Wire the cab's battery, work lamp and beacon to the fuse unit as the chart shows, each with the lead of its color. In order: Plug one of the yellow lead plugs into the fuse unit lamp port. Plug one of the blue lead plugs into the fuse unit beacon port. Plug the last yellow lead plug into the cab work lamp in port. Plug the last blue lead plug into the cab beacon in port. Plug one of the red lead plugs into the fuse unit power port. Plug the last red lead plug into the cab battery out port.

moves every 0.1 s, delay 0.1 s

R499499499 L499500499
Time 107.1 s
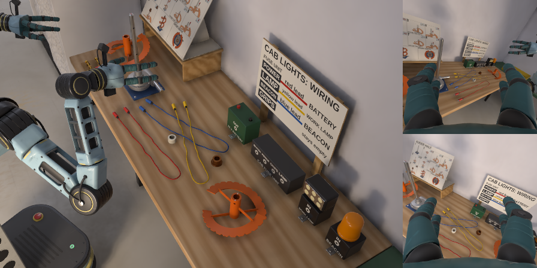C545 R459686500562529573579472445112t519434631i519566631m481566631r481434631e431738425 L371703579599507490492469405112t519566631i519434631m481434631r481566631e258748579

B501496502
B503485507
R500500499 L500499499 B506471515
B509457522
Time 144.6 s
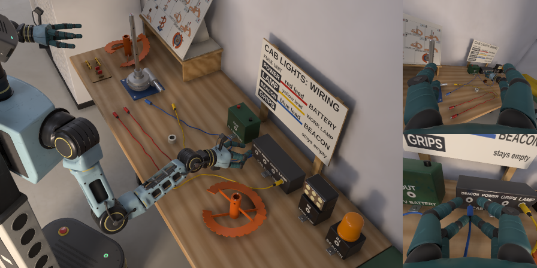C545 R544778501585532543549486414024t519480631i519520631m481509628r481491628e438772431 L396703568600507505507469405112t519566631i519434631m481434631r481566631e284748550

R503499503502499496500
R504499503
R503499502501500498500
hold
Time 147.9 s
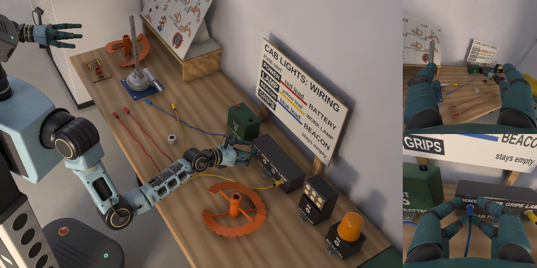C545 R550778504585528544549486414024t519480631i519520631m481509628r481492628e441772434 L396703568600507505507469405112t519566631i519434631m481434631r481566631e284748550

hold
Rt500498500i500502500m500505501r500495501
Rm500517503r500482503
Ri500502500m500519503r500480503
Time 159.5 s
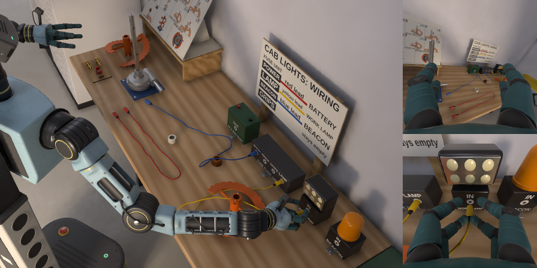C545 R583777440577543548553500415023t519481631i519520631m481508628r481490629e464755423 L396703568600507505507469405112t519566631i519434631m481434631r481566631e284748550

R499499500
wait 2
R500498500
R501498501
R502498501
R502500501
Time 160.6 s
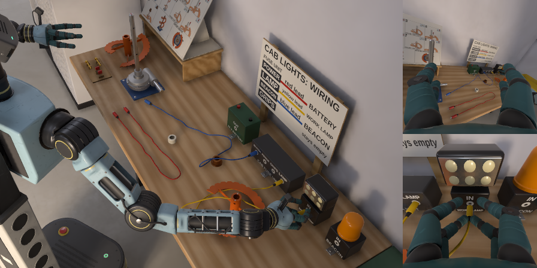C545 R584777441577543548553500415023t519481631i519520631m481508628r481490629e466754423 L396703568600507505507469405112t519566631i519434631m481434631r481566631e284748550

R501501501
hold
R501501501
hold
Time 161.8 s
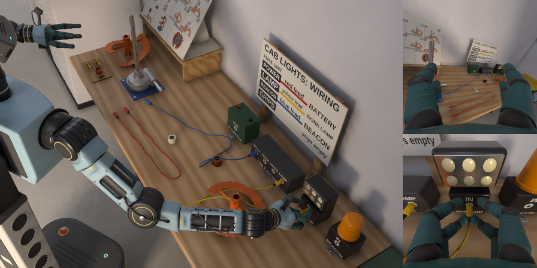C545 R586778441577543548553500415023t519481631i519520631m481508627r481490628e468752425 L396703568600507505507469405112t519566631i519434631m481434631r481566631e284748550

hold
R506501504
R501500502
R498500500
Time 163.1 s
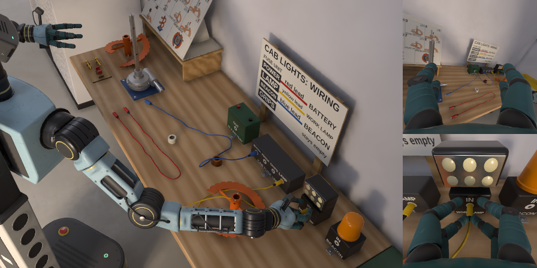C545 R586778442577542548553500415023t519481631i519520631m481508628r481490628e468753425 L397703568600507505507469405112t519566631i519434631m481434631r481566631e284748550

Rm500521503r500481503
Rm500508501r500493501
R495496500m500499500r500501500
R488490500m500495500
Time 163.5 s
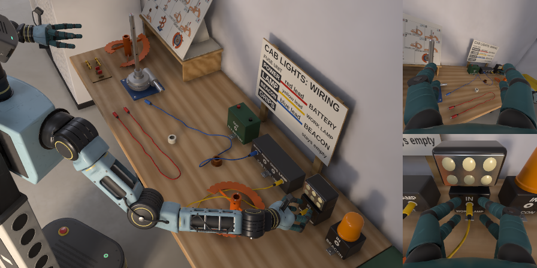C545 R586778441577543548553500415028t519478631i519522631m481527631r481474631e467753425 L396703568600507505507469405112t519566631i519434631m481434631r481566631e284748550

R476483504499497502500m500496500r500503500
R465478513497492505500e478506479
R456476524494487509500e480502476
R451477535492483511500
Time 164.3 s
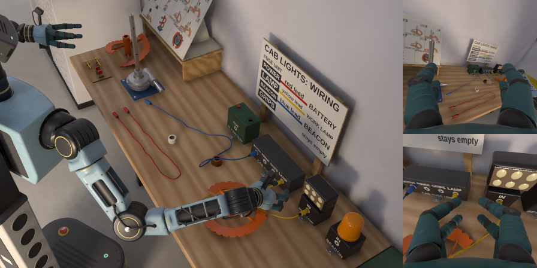C545 R565769454560557556568499427028t519478631i519522631m481522631r481478631e458755415 L396703568600507505507469405112t519566631i519434631m481434631r481566631e284748550

R450489553492480507500
R450490554493480506500e502495495
R450492554494480505500e504494497
R450493554495480505500
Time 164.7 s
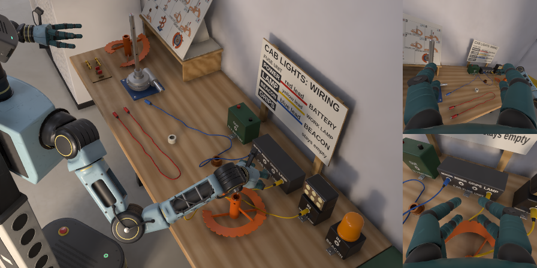C545 R549765470544566561582499442028t519478631i519522631m481522631r481478631e457755413 L396703568600507505507469405112t519566631i519434631m481434631r481566631e284748550

R451494554495481504500
R451494555496481503500
R451495556497481502500
R451496556498480501500
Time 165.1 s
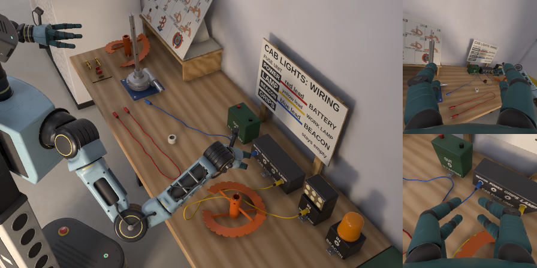C545 R534764487529572563591499460028t519478631i519522631m481522631r481478631e459753413 L396703568600507505507469405112t519566631i519434631m481434631r481566631e284747550

R451497555499480501500
R452498555500481501500
R452498555502481500500e515496512
R452499555503481500500
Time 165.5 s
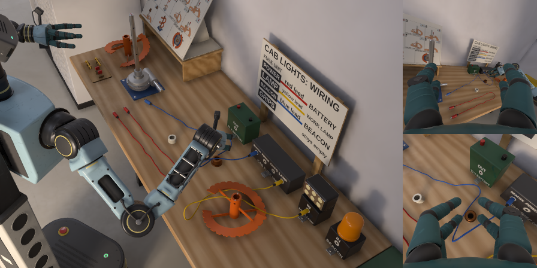C545 R518763504515574566598499479028t519478631i519522631m481522631r481478631e462752416 L396703568600507505507469405112t519566631i519434631m481434631r481566631e284747550

R452500555504481500500
R452501555505481500500
R452502555506480500500
R453503555507480501500
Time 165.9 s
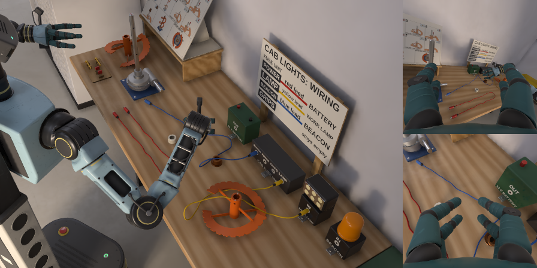C545 R503763522501572570600500498028t519478631i519522631m481522631r481478631e467751421 L396703568600507505507469405112t519566631i519434631m481434631r481566631e284748550

R453504555509480501500
R453505555510480502500
R453506555512480503500
R454508555513480503500
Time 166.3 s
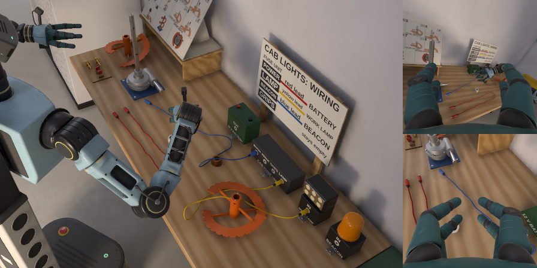C545 R488765539486566573598500519028t519478631i519522631m481522631r481478631e470753431 L396703568600507505507469405112t519566631i519434631m481434631r481566631e284748550

R455511555514480504500
R456513555514480505500
R457516554515480507500
R459519552516481508500
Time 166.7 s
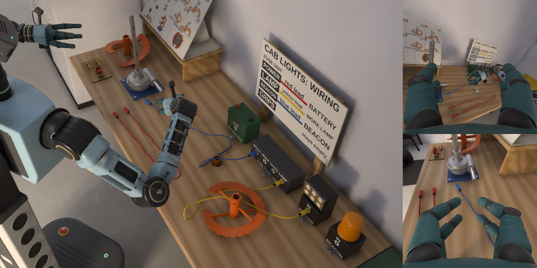C545 R474768556467555576592500540028t519478631i519522631m481522631r481478631e468759444 L396703568600507505507469405112t519566631i519434631m481434631r481566631e284748550

R464523547515482508500
R468527542514483508500
R474528534511487507500
R481527525
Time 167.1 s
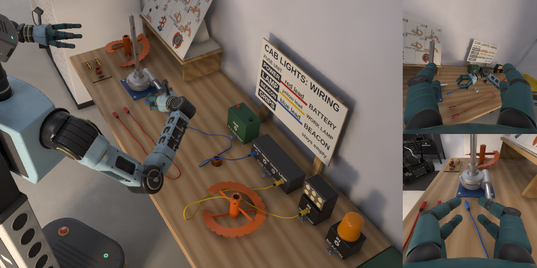C545 R462774571447540575582501558028t519478631i519522631m481522631r481478631e462763460 L396703568600507505507469405112t519566631i519434631m481434631r481566631e284748550

R488522516504496502500
R493514508
hold
hold
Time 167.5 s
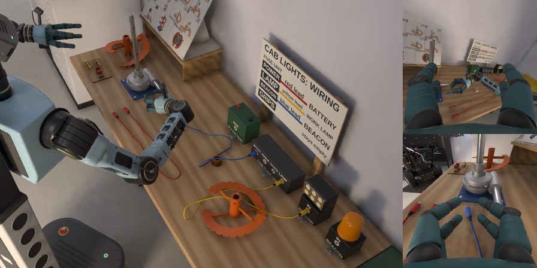C545 R457782578440533573577500564028t519478631i519522631m481522631r481478631e458763468 L396703568600507505507469405112t519566631i519434631m481434631r481566631e284748550

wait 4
R501499499
hold
hold
hold
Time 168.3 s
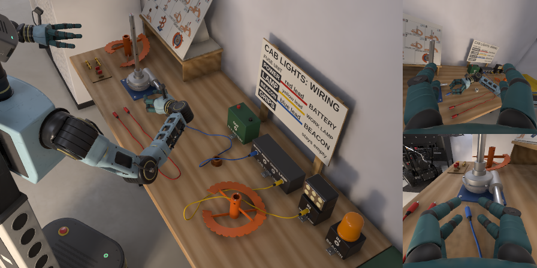C545 R456782578440533573577500564028t519478631i519522631m481522631r481478631e457763468 L396703568600507505507469405112t519566631i519434631m481434631r481566631e284748550

R498504501500499500500i500499500
R496509503500497500500t500505499i500491498m500491498r500509498
R494511504500496500500t500502500i500498500m500498500r500502500
R495511504500496500500t500508498i500488496m500488496r500512496
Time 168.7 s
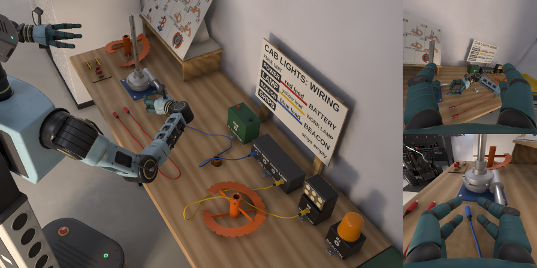C545 R456784579439533572576500565022t519480630i519518630m481519630r481481630e457763469 L396703568600507505507469405112t519566631i519434631m481434631r481566631e284748550

R496508503t500500501i500502501m500502501r500498501
Ri500503501
hold
R499500500
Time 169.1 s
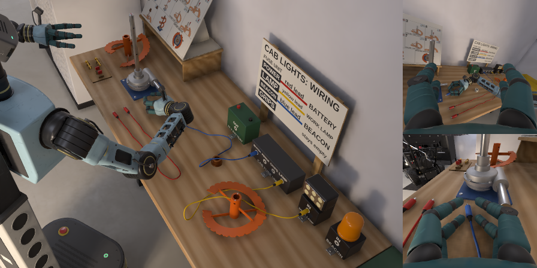C545 R455787580436532570574500567020t519481631i519518631m481518631r481482631e457762472 L396703568600507505507469405112t519566631i519434631m481434631r481566631e284748550

Rt500499500
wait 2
Rm500492500r500508500
Rm500482494r500518494
Rm500482493r500518493
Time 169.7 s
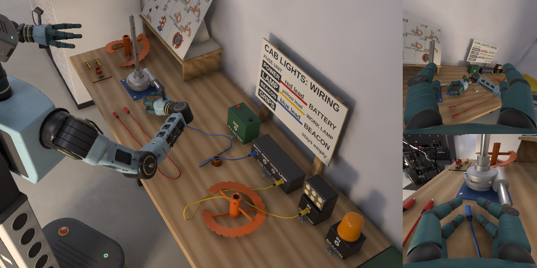C545 R455787580437533570574500567023t519480631i519519631m481516631r481484631e457762472 L396703568600507505507469405112t519566631i519434631m481434631r481566631e284748550

Rm500484492r500516492
Rm500483491r500517491
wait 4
R501492498
R503484497499501499500
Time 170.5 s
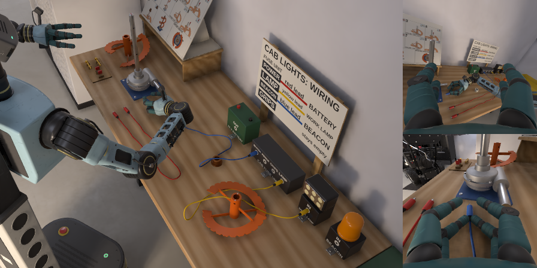C545 R455787580437533570574500567023t519480631i519519631m481509629r481491629e457762472 L396703568600507505507469405112t519566631i519434631m481434631r481566631e284748550

R507474493496504496500
R511466490493507494500
R518458484490510492500
R525453479488511491500
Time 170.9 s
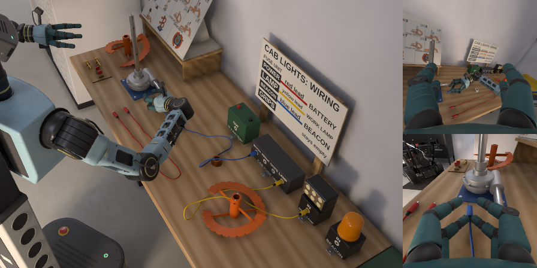C545 R457781579440537571576500565023t519480631i519519631m481509629r481491628e459762469 L396703568600507505507469405112t519566631i519434631m481434631r481566631e284748550

R531451475486512490500
R536451473486512491500
R538452471487511492500
R541454469488510493500
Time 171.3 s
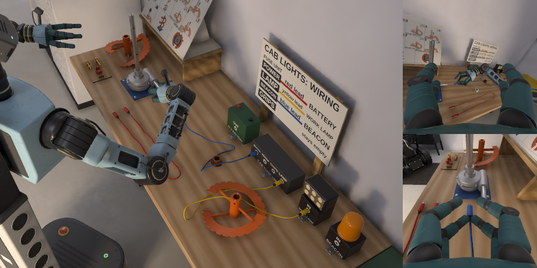C545 R466767572454553571584500554023t519480631i519519631m481509629r481491628e468757462 L396703568600507505507469405112t519566631i519434631m481434631r481566631e284748550

R542456468489509494500
R542457468490507495500
R541461469492506496500
R537464471494504497500
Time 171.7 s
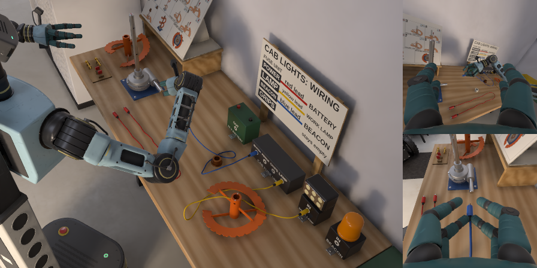C545 R479753563466564568589500545023t519480631i519519631m481509629r481491628e476749459 L396703568600507505507469405112t519566631i519434631m481434631r481566631e284748550

R531471476496503498500
R524477481497502499500
R515486488
R508492493
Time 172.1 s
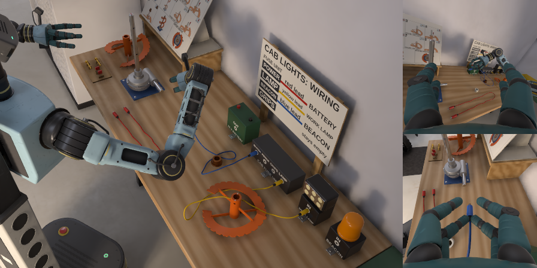C545 R490743555470569566591500541023t519480631i519519631m481509629r481491628e481743456 L396703568600507505507469405112t519566631i519434631m481434631r481566631e284748550

hold
hold
hold
hold
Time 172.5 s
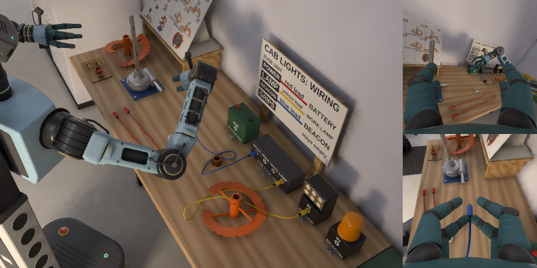C545 R492742553471569566591500541023t519480631i519519631m481509629r481491628e481741456 L396703568600507505507469405112t519566631i519434631m481434631r481566631e284748550

hold
hold
R498500500
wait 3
R499499499
hold
hold
B498497500
B491489499
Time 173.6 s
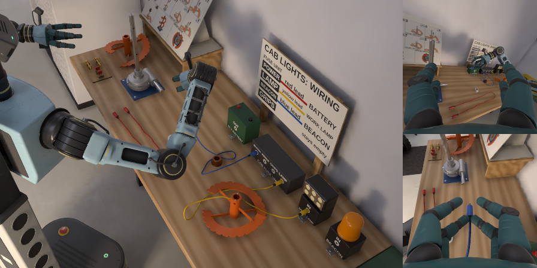C545 R492742554471569566591500541023t519480631i519519631m481509629r481491628e481741456 L396703568600507505507469405112t519566631i519434631m481434631r481566631e284748550

B481478498
B472466498
B466458497
B462453497
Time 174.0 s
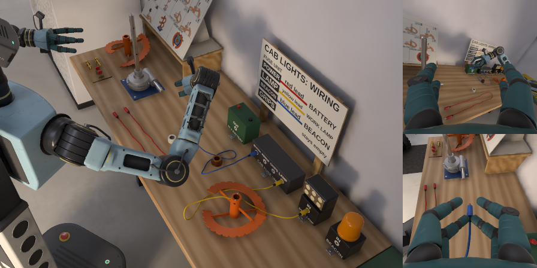C545 R495742544471570566591500541023t519480631i519519631m481509629r481491628e485741446 L400703559600507505507469405112t519566631i519434631m481434631r481566631e288748541

B461453496
B464456497
B470464497
B477473498
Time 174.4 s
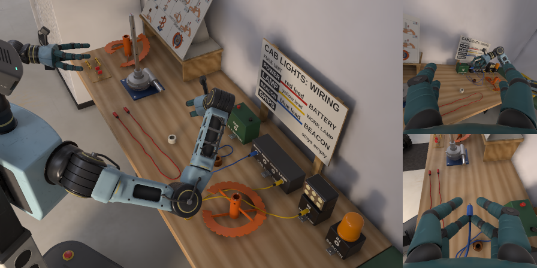C545 R506742519471569566592500540023t519480631i519519631m481509629r481491628e494741422 L410703535600507504506469405112t519566631i519434631m481434631r481566631e298748519

B487485499
hold
hold
hold
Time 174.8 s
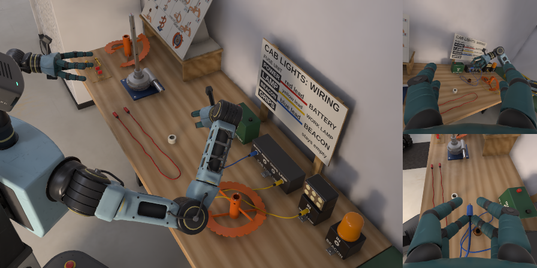C545 R509742509472569566592500540023t519480631i519519631m481509629r481491628e497741413 L414703525600507504506469405112t519566631i519434631m481434631r481566631e301748510

hold
hold
hold
hold
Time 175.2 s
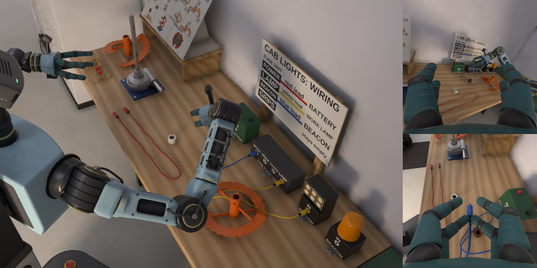C545 R509742510472569566592500539023t519480631i519519631m481509629r481491628e497741413 L414703526600507504506469405112t519566631i519434631m481434631r481566631e301748510

hold
hold
hold
hold
Re504493495
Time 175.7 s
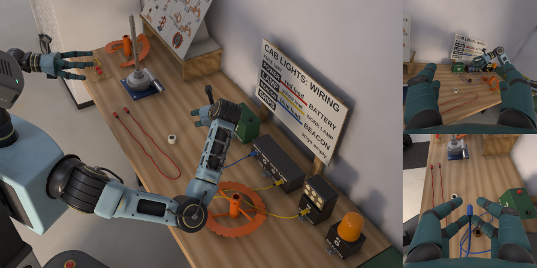C545 R509742510472569566592500540023t519480631i519519631m481509629r481491628e497741413 L414703526600507504506469405112t519566631i519434631m481434631r481566631e301748510

Re508486489
Re511480485
hold
hold
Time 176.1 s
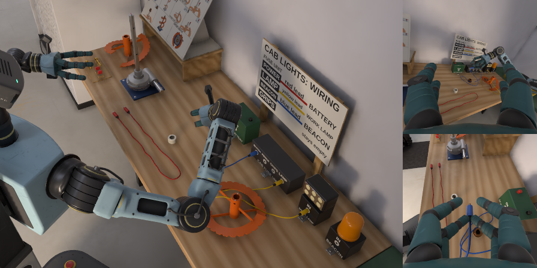C545 R509742510472570566592500539023t519480631i519519631m481509629r481491628e499738410 L414703526600507503506469405112t519566631i519434631m481434631r481566631e301748510

hold
hold
hold
R502494491
R506489482e504491486
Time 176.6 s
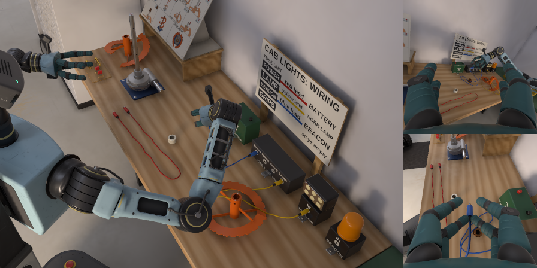C545 R509742510472569566592500539023t519480631i519519631m481509629r481491628e500736408 L414703526600507503506469405112t519566631i519434631m481434631r481566631e301748510

R512481468500502500500e505487475
R517476457499504500500
R523473448498507499500
R527474443496511499500
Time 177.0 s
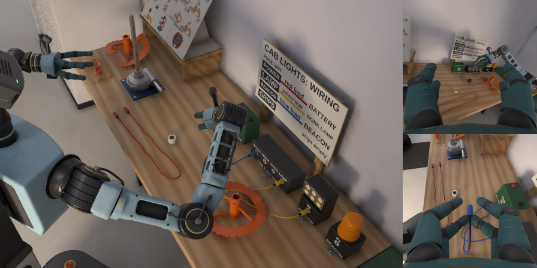C545 R513736500474570567593500537023t519480631i519519631m481509629r481491628e501733402 L414703526600507503505469405112t519566631i519434631m481434631r481566631e301748510

R531477441495515499500
R533481440494518499500
R536486442494519499500
R539492443495521499500
